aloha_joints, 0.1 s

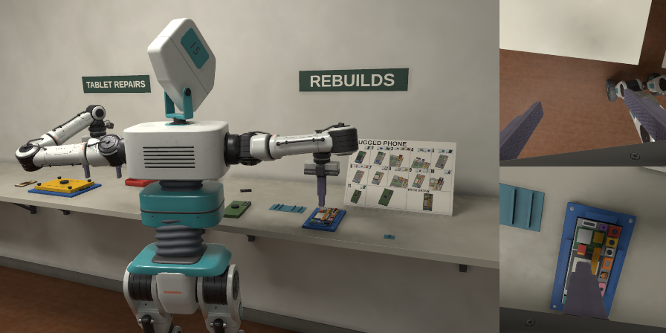R joints 64 108 -71 122 -87 81 27, 276 -484 67, 0 0 -100, -21 -98 0, 0. L joints 134 98 -107 129 104 -115 35, 269 409 180, 0 0 -100, 0 -100 0, 128. Torso joints 386. Base. Camera -1332 -454 616, 96 15 -24, 14 -99 -4
[2.347, 1.710, -1.865, 2.259, 1.810, -1.999, 0.617, 1.00, 1.117, 1.882, -1.233, 2.131, -1.510, 1.415, 0.478, 0.00, 0.386, 0.000, 0.000, 0.000]

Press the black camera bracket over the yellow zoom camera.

[2.348, 1.713, -1.863, 2.260, 1.810, -2.002, 0.615, 1.00, 1.116, 1.876, -1.231, 2.131, -1.512, 1.417, 0.483, 0.00, 0.386, 0.000, 0.000, 0.088]
